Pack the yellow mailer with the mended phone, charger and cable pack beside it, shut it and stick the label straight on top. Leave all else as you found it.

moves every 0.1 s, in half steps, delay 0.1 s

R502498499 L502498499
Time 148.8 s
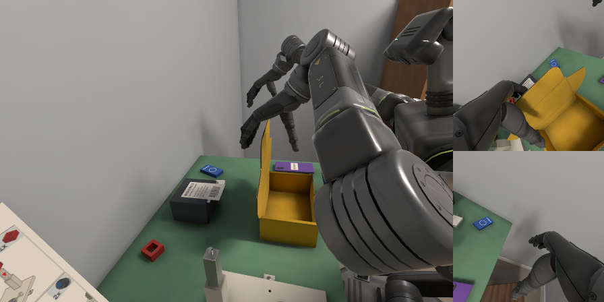C526 R532559468500600500410501544096t515488623i521606624m504606625r487607622l472604602e612545498 L522557374500600500590500457096t515512623i521394624m504394625r487393622l472396602e534538290

R503490498 L504490500
R506474499501500502500e504482495 L506476499501500502500e490502511
R508454498e508462490 L508456498e488496514
R508438498e512446486 L508442498e490484518
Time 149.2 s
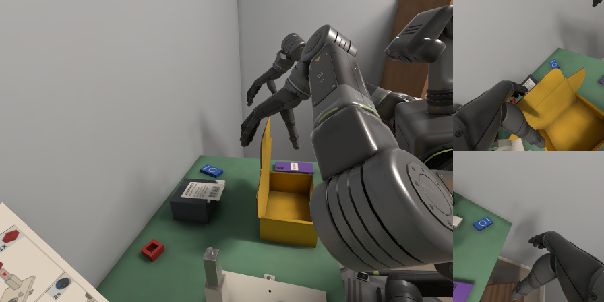C526 R532555468500600500410500544096t515488623i521606624m504606625r487607622l472604602e613542498 L523553374499600501590501456096t515512623i521394624m504394625r487393622l472396602e533537292

R505436497e509442483 L505436497e495474522
R502438499e509440483 L503438501e498470520
R498452501e509450488 L498452501e500472512
R499458503e507456489 L498458501e502474511
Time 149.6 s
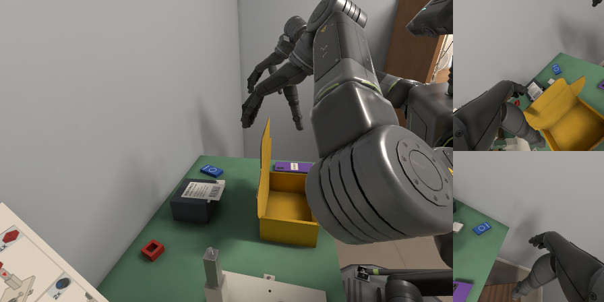C526 R533543468500600500410500544096t515488623i521606624m504606625r487607622l472604602e615530495 L523542374500600501590501457096t515512623i521394624m504394625r487393622l472396602e533532295

R500462500e507462489 L500462500e501478509
R502466499e508464493 L503466501e503480510
R502468499e507464491 L501466502e502482511
R499468503e509460492 L499466503e501482513
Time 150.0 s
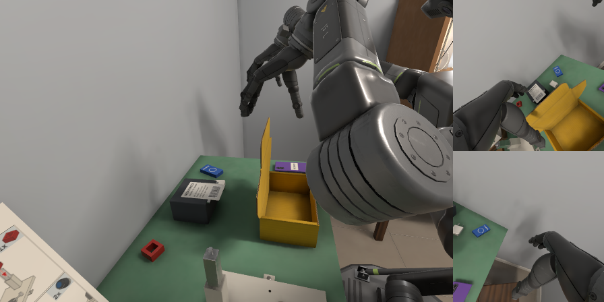C526 R532537468500600500410500544096t515488623i521606624m504606625r487607622l472604602e616523493 L523535374500600501590501457096t515512623i521394624m504394625r487393622l472396602e533528297

R499474503500500500500e508464493 L498474501e500492512
R499492503499500498500 L498490501499500498500e496508512
R500500500 L500500500
hold
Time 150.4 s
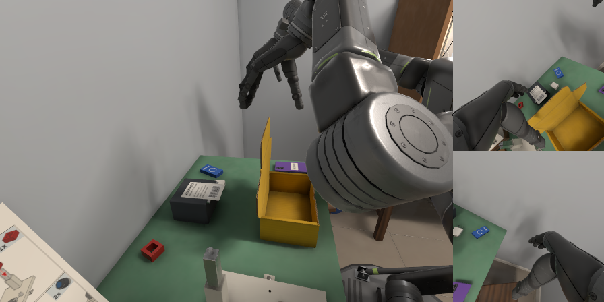C526 R532535468501600500410501544096t515488623i521606624m504606625r487607622l472604602e617519492 L522533374500600500590500456096t515512623i521394624m504394625r487393622l472396602e533528299

hold
hold
hold
R503496498
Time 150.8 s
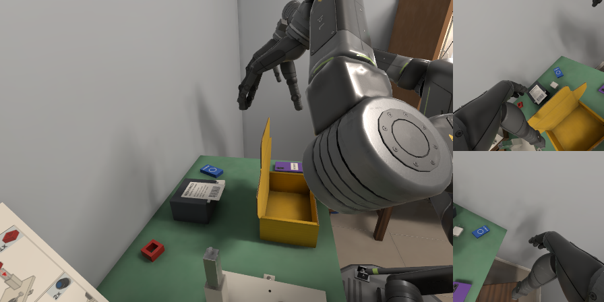C526 R532534468501600500410501544096t515488623i521606624m504606625r487607622l472604602e617519492 L522533374500600500590500456096t515512623i521394624m504394625r487393622l472396602e533528299

R500500493496500500500
R500506484488500503500e505502504
R501512474479502503500e509504507
R503516463470502504500e512504509
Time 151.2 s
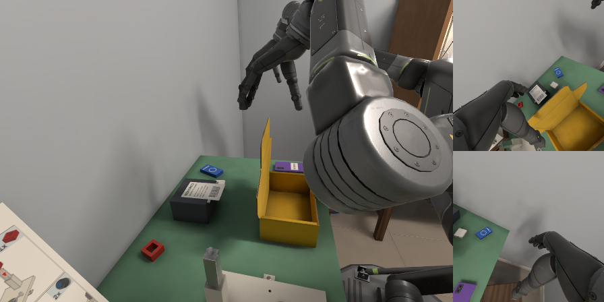C526 R531536465499600493410503544096t515488623i521606624m504606625r487607622l472604602e618519493 L522533374500600500590500457096t515512623i521394624m504394625r487393622l472396602e533528299

R505518450463504504500e510508508
R506522440453506503500e514516512
R510522431443508502500e518518515
R514518422433512498500e521516515
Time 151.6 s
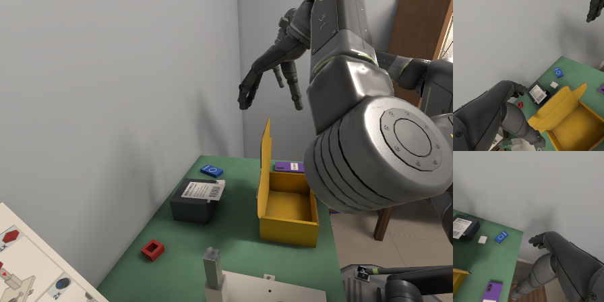C526 R532540453497593463412515545096t515488623i521606624m504606625r487607622l472604602e621522495 L522533374500600500590500457096t515512623i521394624m504394625r487393622l472396602e533528299

R519508416426514493500e524518516
R523500414416520488500e524520516
R527490414406524479500e526522517
R530478419399530472500e529524517
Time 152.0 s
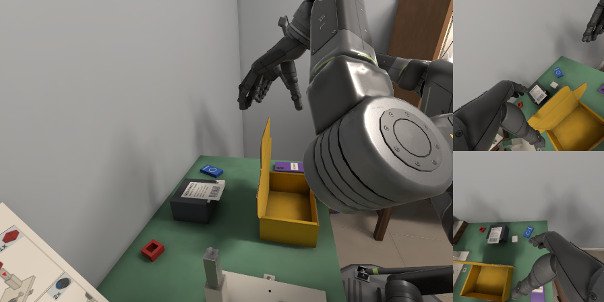C526 R536540435495562421419544540096t515488623i521606624m504606625r487607622l472604602e625525498 L522533374500600500590500457096t515512623i521394624m504394625r487393622l472396602e533528299

R529468429393534462500e535526519
R526460442390538452500e534526517
R520452460383540442500e535526516
R512454481383542433500e537524515
